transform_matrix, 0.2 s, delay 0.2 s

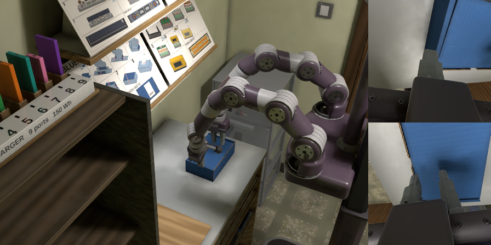R 474 -7 130, -8 1 -100, 100 0 -8, 30. L 488 143 109, 1 -27 -96, -1 -96 27, 0. Base. Camera -89 1360 1347, 38 -70 -60, -88 -47 -1
right matrix: -0.001 0.997 -0.077 0.474 1.000 0.002 0.008 -0.007 0.008 -0.077 -0.997 0.130; gripper: 0.030
left matrix: 1.000 -0.006 0.010 0.488 -0.003 -0.963 -0.269 0.143 0.011 0.269 -0.963 0.109; gripper: 0.000
base: 0.000 0.000 0.000

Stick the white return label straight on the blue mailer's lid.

right matrix: -0.002 1.000 0.029 0.516 1.000 0.002 0.003 -0.018 0.003 0.029 -1.000 0.169
left matrix: 1.000 -0.006 0.007 0.482 -0.004 -0.964 -0.266 0.153 0.008 0.266 -0.964 0.123
